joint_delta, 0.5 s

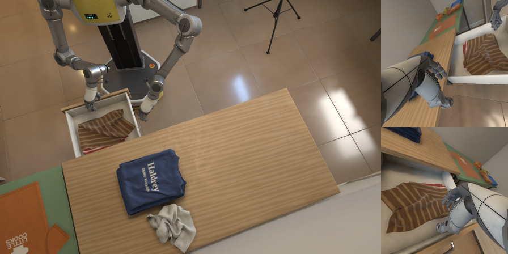R joints 18 13 -47 112 -14 -103 71, 535 -96 838, 0 0 -100, 91 -41 0, 54, tips 13 16 134, 25 85 135, 6 86 135, -11 86 132. L joints 84 65 -118 107 37 -14 61, 646 227 914, 0 0 -100, -75 66 0, 61, tips 12 -13 134, 25 -89 135, 6 -90 135, -11 -91 131. Torso joints 774. Base. Camera 1297 431 2459, -33 3 -94, 8 100 0

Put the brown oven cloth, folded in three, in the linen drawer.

R500397482352408460662501t500501500i500500500m500500500r500500500 L532496456483530542471493t500496500i500505500m500503500r500503500 B500500500
